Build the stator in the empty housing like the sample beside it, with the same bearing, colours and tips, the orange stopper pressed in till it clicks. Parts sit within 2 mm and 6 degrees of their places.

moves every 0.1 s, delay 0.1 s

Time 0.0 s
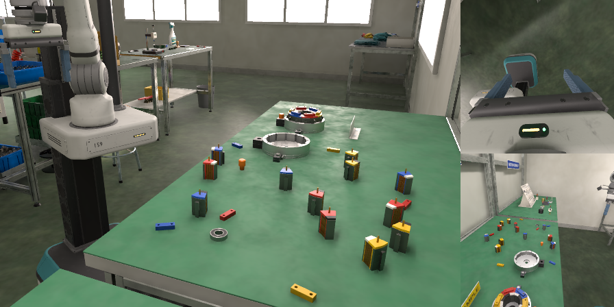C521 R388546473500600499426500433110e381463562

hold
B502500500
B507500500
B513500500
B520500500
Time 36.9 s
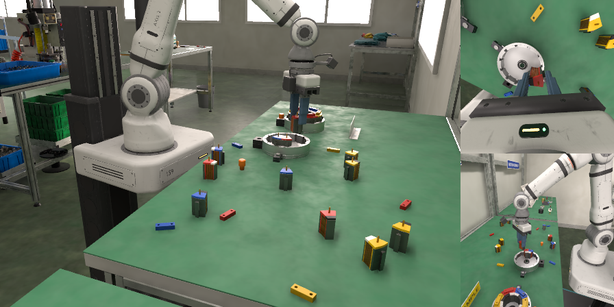C521 R545580502501600500538500407033e472467514

R500514500
R499505500
hold
hold
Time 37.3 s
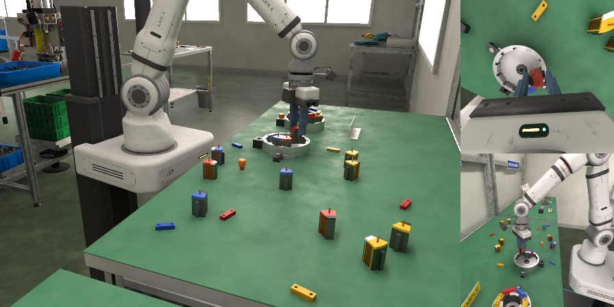C521 R545585502501600500537500407033e474467514

hold
R500500499
R499501499
R498502499
R499503500
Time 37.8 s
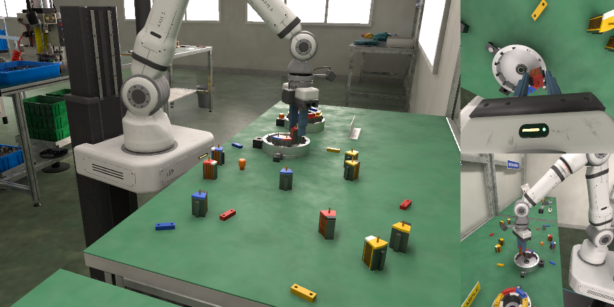C521 R545586502501600500537500407033e475468514

R500504500
R500505500
R499505500
R499505500
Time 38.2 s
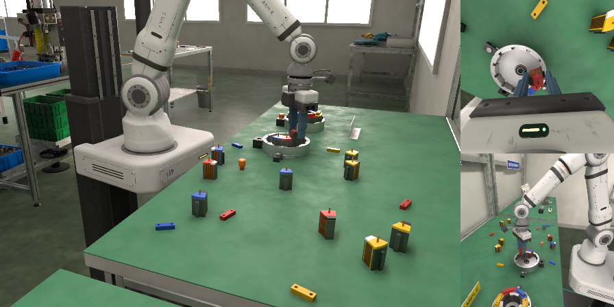C521 R545588502501600500537500407033e476468514

R500505500
R500505500
R500505500
R500504500
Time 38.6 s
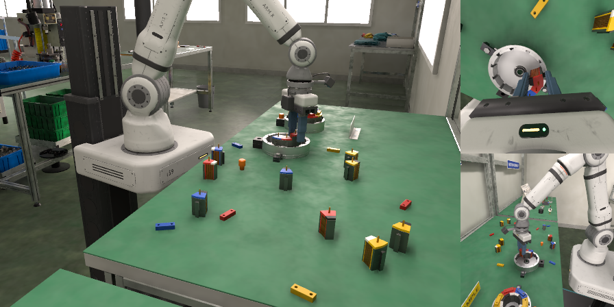C521 R545590502501600500537500407033e477469513

R500504500
R500505500
R500504500
hold
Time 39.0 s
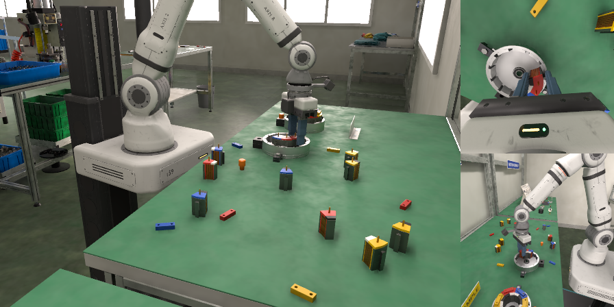C521 R545592502500600500537500407033e479469513

hold
R500500500500500500510
R500500500500500500507
hold
hold
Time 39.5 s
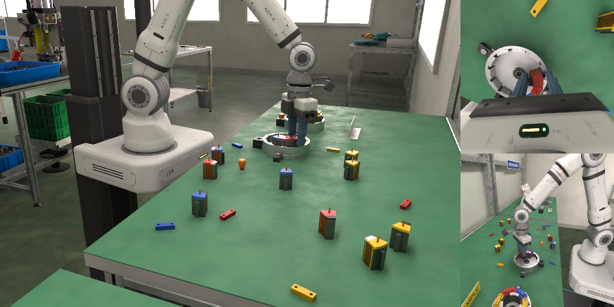C521 R545592502501600500537500407042e479469513

R499499500
R499495500
R500488500
R501478500
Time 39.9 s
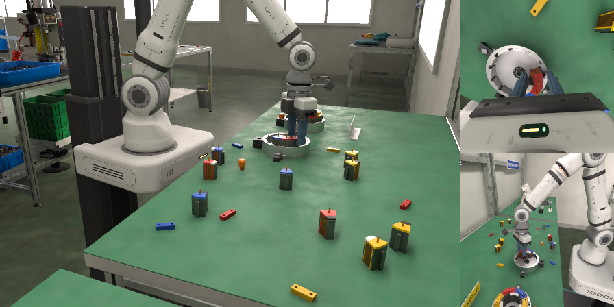C521 R545590502501600500537500407040e477469513

R501472498500501500500
R502477490500503500500
R505486479500506500507
R510495462500511500500
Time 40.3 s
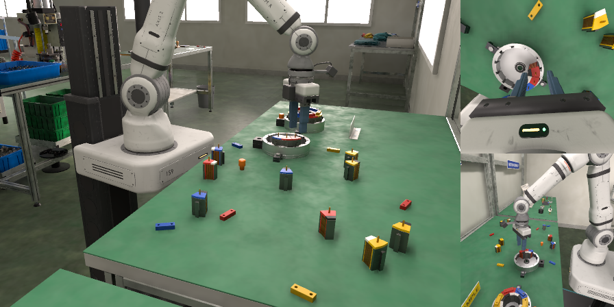C521 R546581498501600500533500406041e473467513

R513499448500515500500
R516501439500518500500
R517500436500519500500
R517500434499519500500
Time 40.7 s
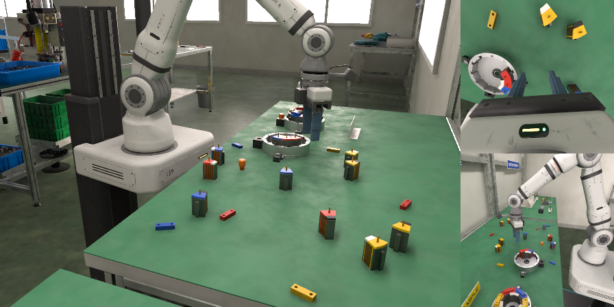C521 R551581475501600501510501401047e480471503

R517501433499519500500
R517502433499519500500
R517503434500519500500
R517503434500519500500
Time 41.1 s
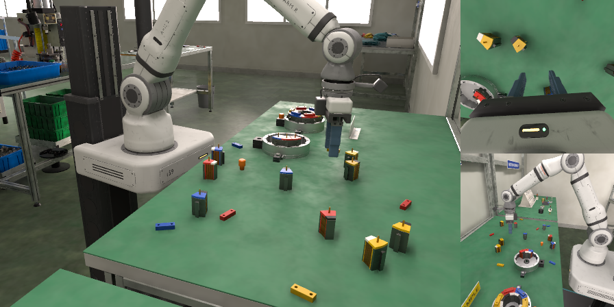C521 R557581447501600500483501401047e488479490

R517504433499520500500
R517505433499520500500
R517505434499519500500
R518505434499519500500
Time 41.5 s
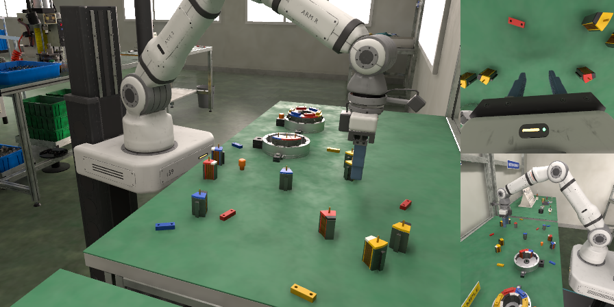C521 R564583420500600500457501410047e496492474

R517505435499519500500
R516505438499518500500
R515505445499516499500
R511504460499512499500
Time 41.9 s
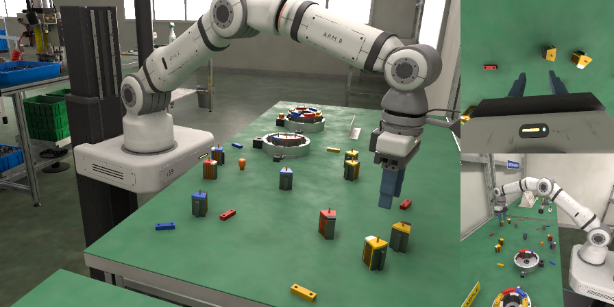C521 R569585395500600500436500423047e503514459

R507502474500508500500
R504500488
hold
R500499500499500499500
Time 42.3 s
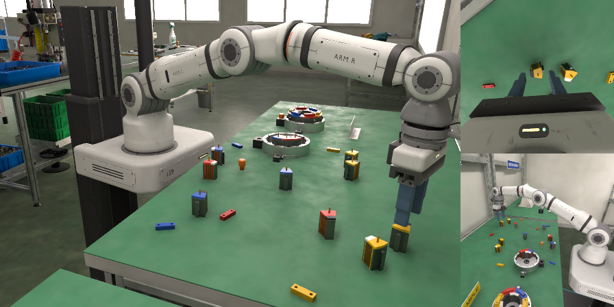C521 R571586387500600500430500428047e506526453

hold
R500500500
hold
hold
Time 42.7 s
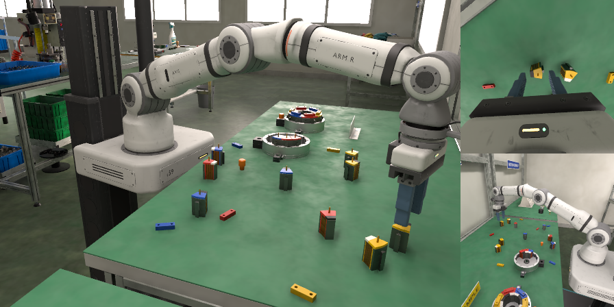C521 R571586387501600500430500428047e505525454

R500503500
R500508500
R500513500
R500516501
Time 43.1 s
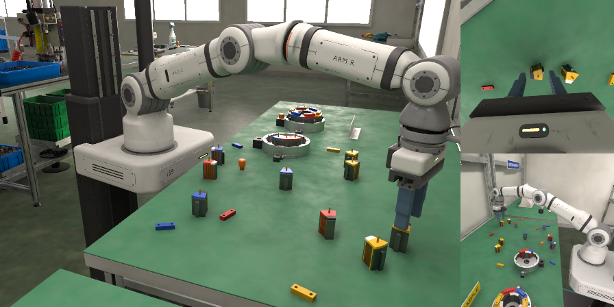C521 R571589387501600500430500428047e506525454

R500515501
R500513500
R500507500
R499504500500500500460
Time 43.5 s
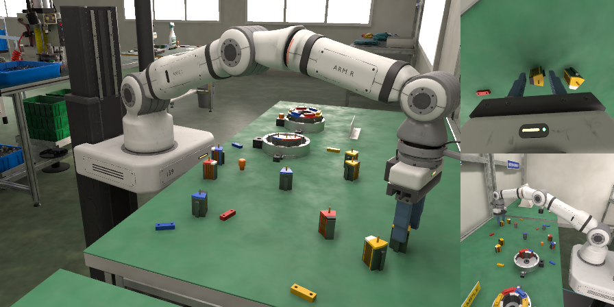C521 R571594388501600500430500428047e506526453

R500501500500500500460
R500500500500500500460
R500500500500500500460
R499499500500500500464
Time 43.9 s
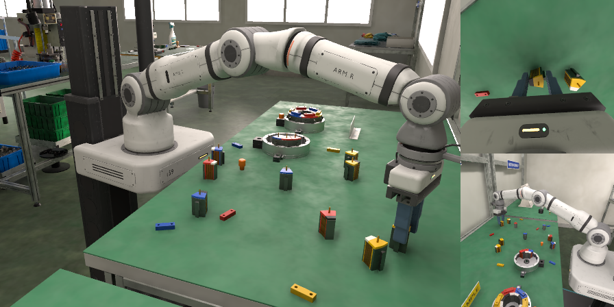C521 R571594387501600500430500428034e506526453

hold
R500499501
R500495502500499500500
R499488506500498500500
R496474517500493500500
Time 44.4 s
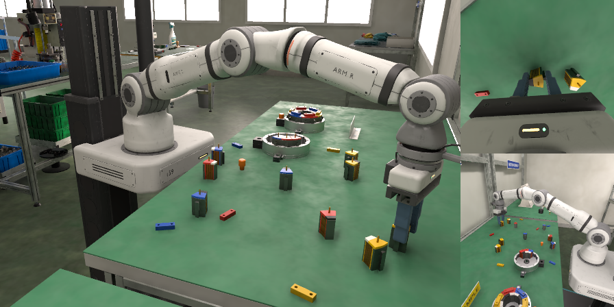C521 R571593388500600500431500428033e506524454

R493462531500488500500
R490456547500481500500
R488460558500477500500
R486473565500474500500
